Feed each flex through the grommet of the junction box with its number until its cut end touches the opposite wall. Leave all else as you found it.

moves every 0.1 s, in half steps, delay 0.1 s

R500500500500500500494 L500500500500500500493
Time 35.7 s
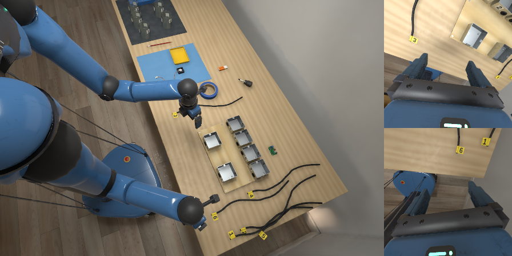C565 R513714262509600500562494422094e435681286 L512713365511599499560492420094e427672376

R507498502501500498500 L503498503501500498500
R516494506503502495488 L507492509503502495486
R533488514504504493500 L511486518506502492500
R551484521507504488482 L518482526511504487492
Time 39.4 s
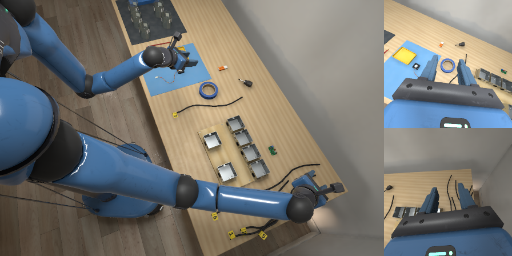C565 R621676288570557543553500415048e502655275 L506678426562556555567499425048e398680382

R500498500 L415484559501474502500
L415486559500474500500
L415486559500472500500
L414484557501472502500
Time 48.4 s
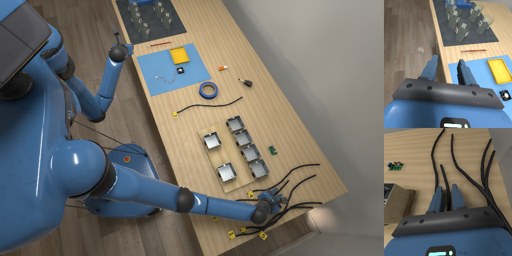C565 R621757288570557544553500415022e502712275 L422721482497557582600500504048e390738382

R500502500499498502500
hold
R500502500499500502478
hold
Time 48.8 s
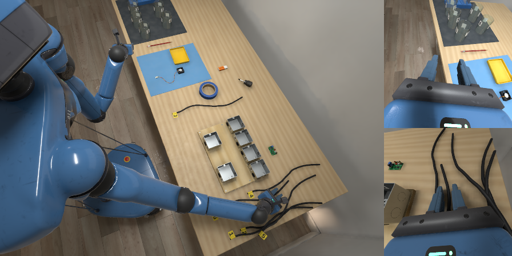C565 R621757288569558544554500416022e502712275 L422721482496557582600500504048e390738382

hold
hold
R500502500
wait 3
R500498500
R500490500
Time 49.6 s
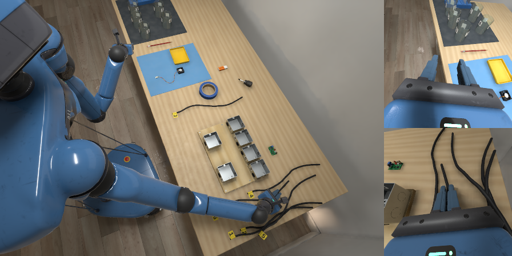C565 R621757288569558544554500416007e502712275 L422721482496557582600500504048e390738382

R498476499
R497460497
R493446496498500501500
R490434494
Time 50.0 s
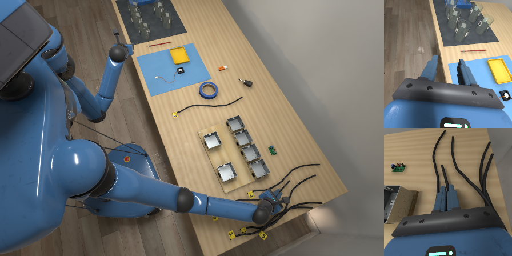C565 R620751288568558544554500416007e501713275 L422721482496557582600500504048e390738382

R485424492
R482418486
R472418483
R463420477
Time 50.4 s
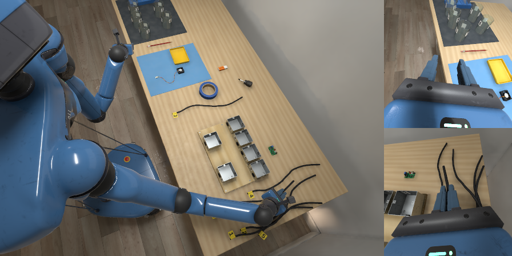C565 R617734285568559543554499416007e499715274 L422721482496557582600500504048e390738382

R453422472
R447422465
R442420462
R440420463
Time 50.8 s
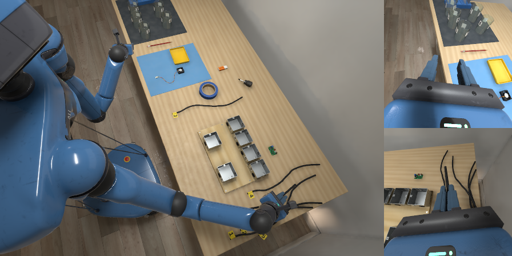C565 R606716278569559543553499415007e495717270 L422721482496557582600500504048e390738382

R445418465
R450414468501498502500
R457412472
R466412476
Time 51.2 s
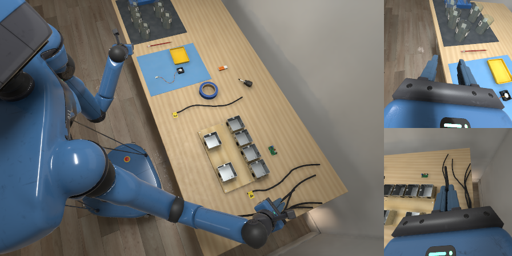C565 R594698271568559543554500416007e497715264 L422721482496557582600500504048e390738382

R475420484
R482434488
R488454493
R493472496
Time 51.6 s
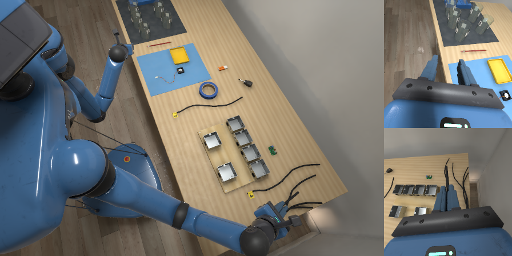C565 R589682267568559543554500416007e502709260 L422721482496557582600500504048e390738382

R497486497
hold
hold
hold
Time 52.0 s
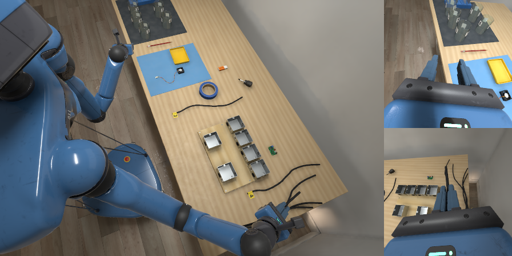C565 R588679267568559544554500416007e502708259 L422721482496557582600500504048e390738382

hold
hold
hold
hold
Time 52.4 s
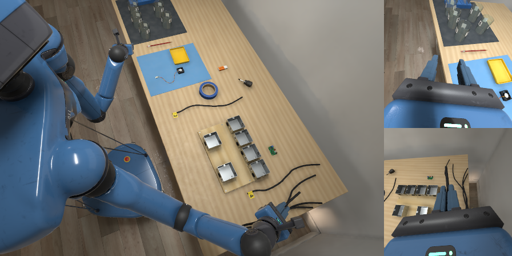C565 R588679267568559544554500416007e502708259 L422721482496557582600500504048e390738382

hold
hold
hold
hold
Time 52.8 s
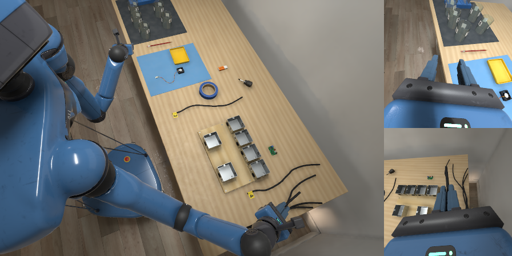C565 R588679267568559544554500416007e502708259 L422721482496557582600500504048e390738382

hold
hold
hold
hold
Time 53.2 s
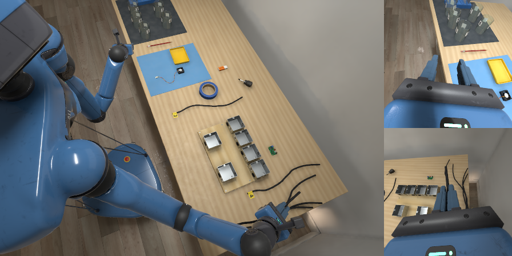C565 R588679267568559544554500416007e502708259 L422721482496557582600500504048e390738382

hold
hold
hold
hold
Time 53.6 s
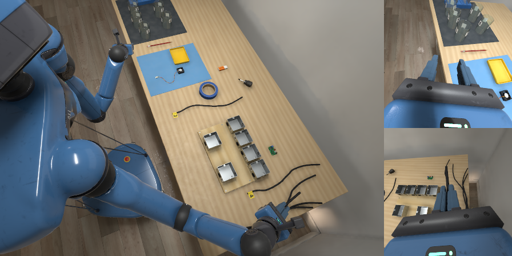C565 R588679267568559544554500416007e502708259 L422721482496557582600500504048e390738382

hold
hold
hold
hold
